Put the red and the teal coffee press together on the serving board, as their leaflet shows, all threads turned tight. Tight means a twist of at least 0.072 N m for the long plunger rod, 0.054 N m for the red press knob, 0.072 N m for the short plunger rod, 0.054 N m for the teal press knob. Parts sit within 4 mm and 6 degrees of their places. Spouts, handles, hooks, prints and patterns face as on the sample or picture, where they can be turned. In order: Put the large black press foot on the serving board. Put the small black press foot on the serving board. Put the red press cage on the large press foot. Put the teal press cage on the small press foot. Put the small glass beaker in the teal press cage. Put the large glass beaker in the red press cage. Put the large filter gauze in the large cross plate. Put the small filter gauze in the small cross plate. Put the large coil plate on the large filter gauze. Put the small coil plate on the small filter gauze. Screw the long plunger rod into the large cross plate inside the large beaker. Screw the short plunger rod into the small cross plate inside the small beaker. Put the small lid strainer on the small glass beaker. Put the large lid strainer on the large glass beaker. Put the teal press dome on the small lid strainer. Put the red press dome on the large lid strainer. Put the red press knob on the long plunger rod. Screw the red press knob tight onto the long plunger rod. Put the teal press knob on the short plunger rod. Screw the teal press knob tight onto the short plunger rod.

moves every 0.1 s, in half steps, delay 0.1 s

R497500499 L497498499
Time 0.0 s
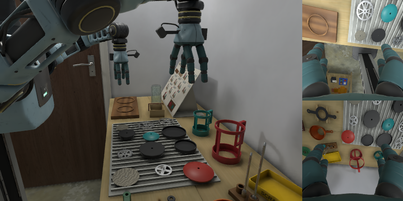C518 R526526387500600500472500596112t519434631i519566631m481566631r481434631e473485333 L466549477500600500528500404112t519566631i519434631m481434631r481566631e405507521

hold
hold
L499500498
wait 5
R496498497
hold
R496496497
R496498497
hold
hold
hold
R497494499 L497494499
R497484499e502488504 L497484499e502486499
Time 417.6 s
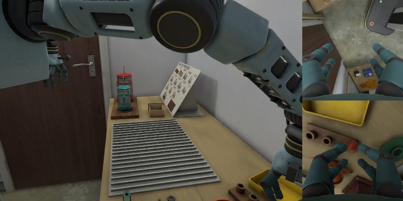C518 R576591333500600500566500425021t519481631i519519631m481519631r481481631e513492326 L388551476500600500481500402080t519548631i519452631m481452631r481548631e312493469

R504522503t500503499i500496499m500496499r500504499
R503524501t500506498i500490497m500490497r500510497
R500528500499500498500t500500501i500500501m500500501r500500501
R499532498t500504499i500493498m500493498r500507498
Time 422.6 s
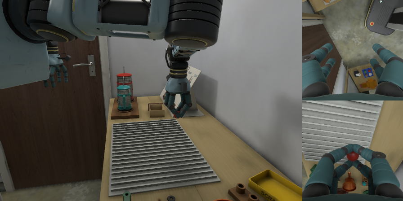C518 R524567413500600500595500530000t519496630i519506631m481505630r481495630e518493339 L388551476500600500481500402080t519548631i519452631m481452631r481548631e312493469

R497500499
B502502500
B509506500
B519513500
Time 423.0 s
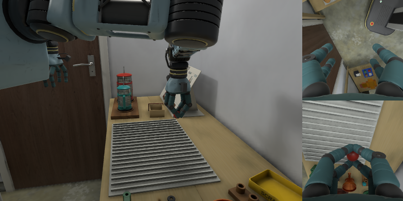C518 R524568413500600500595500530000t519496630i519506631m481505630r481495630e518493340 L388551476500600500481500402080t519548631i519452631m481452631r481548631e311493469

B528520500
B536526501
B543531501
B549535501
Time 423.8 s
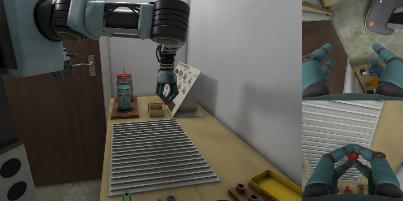C518 R517568455500600500595500530000t519496630i519506631m481505630r481495630e511493380 L380552517500600500481500402080t519548631i519452631m481452631r481548631e304494509

B544532500
B538527500
B530522500
B522515501
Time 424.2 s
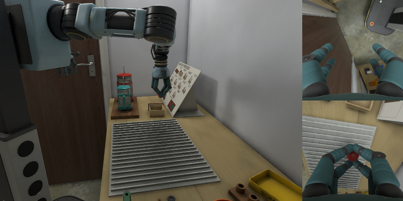C518 R513568479500600500595500530000t519496630i519506631m481505630r481495630e507493404 L376552541500600500482500402080t519548631i519452631m481452631r481548631e300493533

B512508501
hold
hold
hold
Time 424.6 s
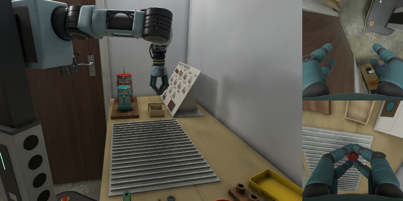C518 R511567487500600500595500531000t519496630i519506631m481505630r481495630e506493412 L374552549500600500482500402080t519548631i519452631m481452631r481548631e298493540

hold
hold
hold
hold
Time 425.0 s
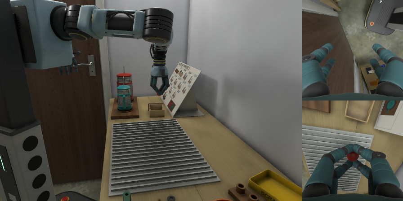C518 R512568486500600500595500531000t519496630i519506631m481505630r481495630e506493412 L375551548500600500482500402080t519548631i519452631m481452631r481548631e299494540

hold
R482486521500492500500
R466476548500484500500
R448462576500472500500
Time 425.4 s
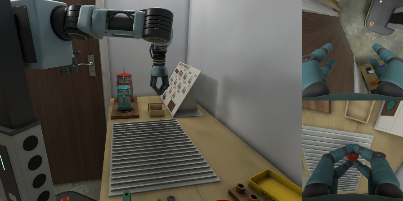C518 R511567487500600500595500532000t519496630i519506631m481505630r481495630e506493412 L375551548500600500482500402080t519548631i519452631m481452631r481548631e299493540

R438456588500464500500
R431452596500458500500
R429450597500452500500
R429450597500448500500
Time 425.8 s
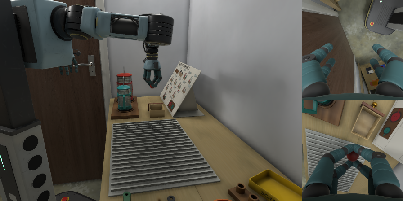C518 R502560501500600500587500549000t519496630i519506631m481505630r481495630e508496425 L375552548500600500482500402080t519548631i519452631m481452631r481548631e299494540

R429448597502446499500
R430450599503444501500
R430450599501444502500
R430450599500444500500e467482611
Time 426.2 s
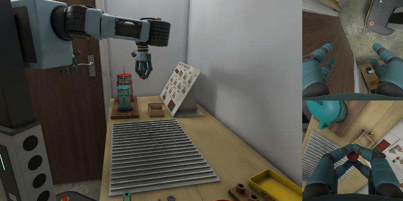C518 R490552518500600500567500574000t519496630i519506631m481505630r481495630e506498444 L375551548500600500482500402080t519548631i519452631m481452631r481548631e299493540

R428450598500446500500e458478611
R428450598502448499500
R429448597503450501500
R432450593503456501500
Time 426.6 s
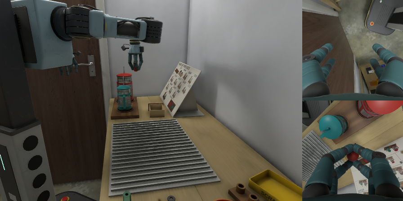C518 R478543536500600499539501592000t519496630i519506631m481505630r481495630e500495463 L375552548500600500482500402080t519548631i519452631m481452631r481548631e299494540

R436456589502462499500
R448472573502470499500
R461488555502480499500
R478498530503488501500
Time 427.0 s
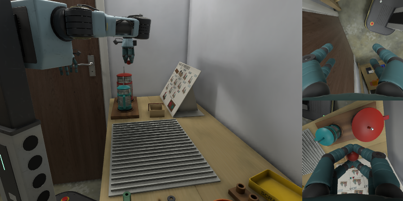C518 R466536552500600499515501599000t519496630i519506631m481505630r481495630e488491479 L374551548500600500482500402080t519548631i519452631m481452631r481548631e299494540

hold
hold
hold
hold
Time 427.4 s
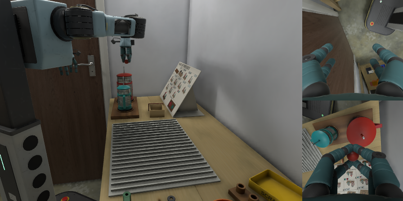C518 R463536556499600500510500599000t519496630i519506631m481505630r481495630e484490483 L374551548500600500482500402080t519548631i519452631m481452631r481548631e298494540

hold
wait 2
R502500495
R503500494
hold
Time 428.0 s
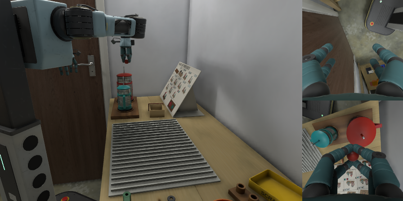C518 R464536556499600500510500599000t519496630i519506631m481505630r481495630e484490482 L374552548500600500482500402080t519548631i519452631m481452631r481548631e298494540

hold
hold
R491502509500490500500
R481504519499478498500
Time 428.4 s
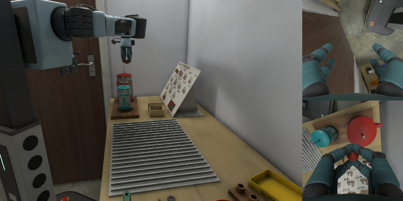C518 R464536556499600500510500600000t519496630i519506631m481505630r481495630e484490482 L374551548500600500482500402080t519548631i519452631m481452631r481548631e298494540

R476508527499472498500
R477508526500472500500
R480508522502476499500
R483508516502480499500
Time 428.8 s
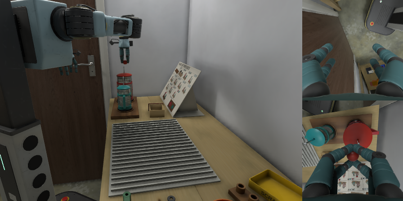C518 R460537561500600499494501600000t519496630i519506631m481505630r481495630e479490486 L374552548500600500482500402080t519548631i519452631m481452631r481548631e298494540

R486508512502484499500
R491508509500488500500
R492508506500490500500
R495508503
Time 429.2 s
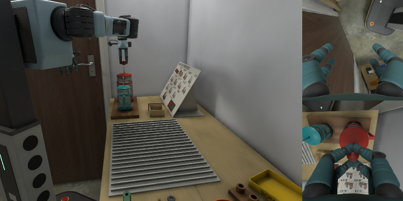C518 R458539564500600499485501599000t519496630i519506631m481505630r481495630e475490489 L374551548500600500482500402080t519548631i519452631m481452631r481548631e298494540

R497510499
R499512498
R501514497
R501514497
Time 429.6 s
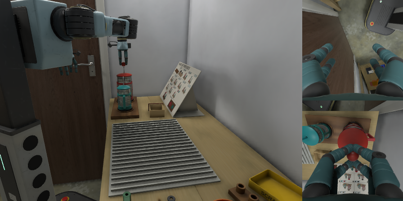C518 R457541564500600499483501599000t519496630i519506631m481505630r481495630e474491489 L374552548500600500482500402080t519548631i519452631m481452631r481548631e298494540

R500510496
hold
hold
hold
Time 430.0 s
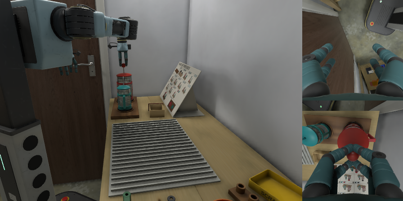C518 R457543564500600500483500599000t519497630i519506631m481505630r481495630e474492489 L374551548500600500482500402080t519548631i519452631m481452631r481548631e298494540

hold
R502514499
R502528499
R504540498
R504542498
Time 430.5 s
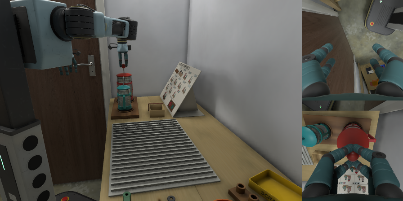C518 R457545564500600500483500599000t519497630i519506631m481505630r481495630e474493489 L374551548500600500482500402080t519548631i519452631m481452631r481548631e298494540

R504536498e497508499
R502528499e495502503
R501522497e496498502
R501520497e497500499
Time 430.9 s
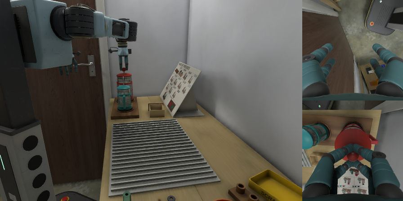C518 R457550564500600500483500599000t519497630i519506631m481505630r481495630e474494489 L374551548500600500482500402080t519548631i519452631m481452631r481548631e299493540

hold
R503510496
hold
Rt499524484
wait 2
R501506497500546500500
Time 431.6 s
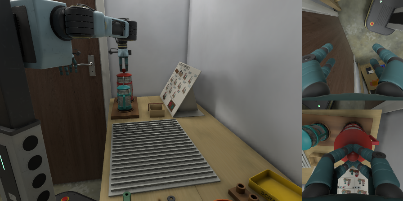C518 R457551564500600500483500599000t519497630i519506631m481505630r481496630e474494489 L374551548500600500482500402080t519548631i519452631m481452631r481548631e299494540

R501506497500594500500
R501506497500628500500
R501506497500640500500
R501506497500642500500
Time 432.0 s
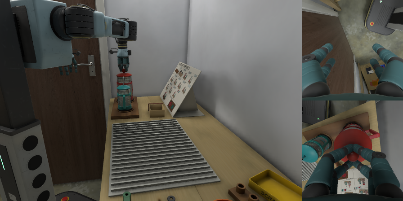C518 R457551564500600500525500597000t519497630i519506631m481505630r481496630e474494489 L374551548500600500482500402080t519548631i519452631m481452631r481548631e299494540

R503506496500642500500
R503506496500642500500
R503506496500644500500
R501506497500644500500
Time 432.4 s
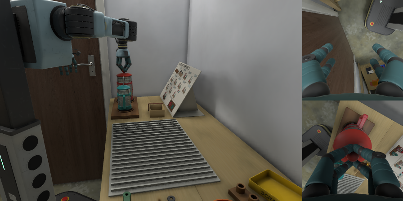C518 R457551564500600500589500545000t519497630i519506631m481505630r481496630e474494489 L374551548500600500482500402080t519548631i519452631m481452631r481548631e299494540

R503506496500644500500
R503506496500642500500
R502506495500642500500
R500506496500642500500
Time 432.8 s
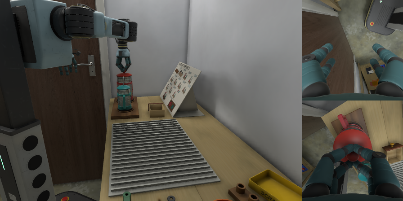C518 R457551565500600500593500463000t519497630i519506631m481505630r481496630e474495489 L374551548500600500482500402080t519548631i519452631m481452631r481548631e299494540

R500506496500644500500
R501506497500644500500
R503506496500644500500
R502506495501642502500
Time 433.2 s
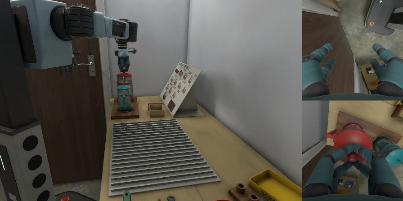C518 R457552565500600501533500406000t519497630i519506631m481505630r481496630e474495489 L374551548500600500482500402080t519548631i519452631m481452631r481548631e298494540

R500506496501642502500
R500506496499642503500
R501506497498642501500
R501506497498644501500
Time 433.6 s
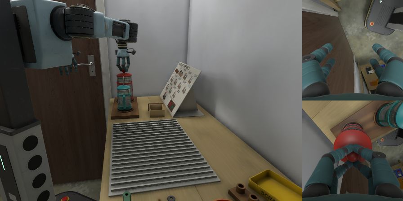C518 R457552564500600501451501413000t519497630i519506631m481505630r481496630e474496489 L374551548500600500482500402080t519548631i519452631m481452631r481548631e299494540

R501506497500644500500
R500506496500644500500
R500506496500642500500
R501506497500642500500
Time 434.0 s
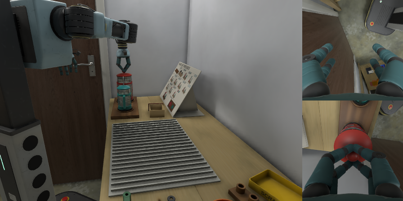C518 R457552564500600500402501480000t519497630i519506631m481505630r481496630e474496489 L374551548500600500482500402080t519548631i519452631m481452631r481548631e299494540

R501506497500642500500
R501506497500642500500
R501506497501636502500
R503506496501596502500
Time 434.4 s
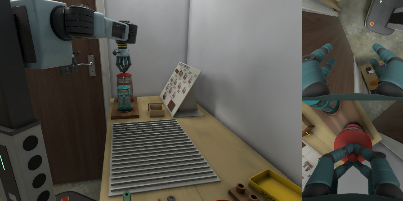C518 R457552564501600500420501560000t519497630i519506631m481505630r481496630e473497489 L374551548500600500482500402080t519548631i519452631m481452631r481548631e299494540

R503506496500552500500
hold
hold
hold
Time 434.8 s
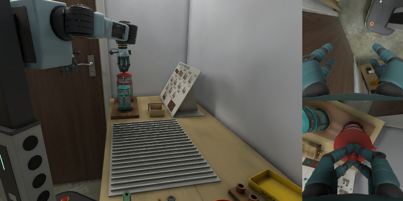C518 R457552564500600500451500587000t519497630i519506631m481505630r481496630e473497489 L374551548500600500482500402080t519548631i519452631m481452631r481548631e299494540

hold
Rt499521486i500467475m500470478r500530478
Rt499509494i500482488m500484490r500515490
Rt500493500i500502498m500503499r500496499
Rt500488501i500510500m500511501r500489501
Ri500510501m500510502
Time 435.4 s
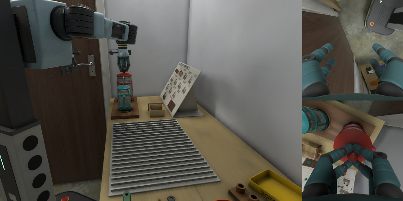C518 R457552565500600500452500588000t519493630i519506629m481507629r481493629e473497489 L374551548500600500482500402080t519548631i519452631m481452631r481548631e299494540

Ri500510502m500510502r500491502
R500498496m500504501r500496501
Ri500502500
hold
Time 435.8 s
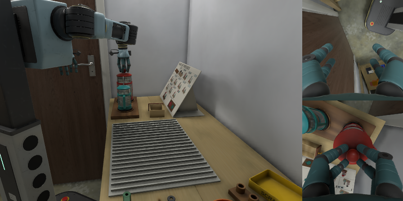C518 R458553565501600500452500588016t519484631i519516631m481516631r481484631e473497489 L374551548500600500482500402080t519548631i519452631m481452631r481548631e298494540

hold
hold
R501492497500452500500
R500488496500406500500
R500488496500372500500
